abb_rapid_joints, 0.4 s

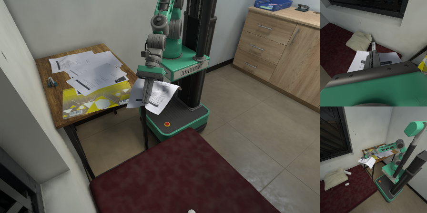R joints -44 -17 49 94 1 4 0, 488 403 862, 56 52 -65, 68 -73 1, 2. Torso joints 371. Camera 754 916 1354, -41 -61 -68, -83 55 0
MoveAbsJ [-43.7,-17.1,49.4,94.2,0.7,3.7,0.1], vmax, fine, tool0;
g_MoveTo 1.7;
Set_torso [370.7];

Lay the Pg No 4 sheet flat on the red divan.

MoveAbsJ [-50.4,-9.2,53.0,91.5,0.4,-1.4,0.0], vmax, fine, tool0;
g_MoveTo 0.0;
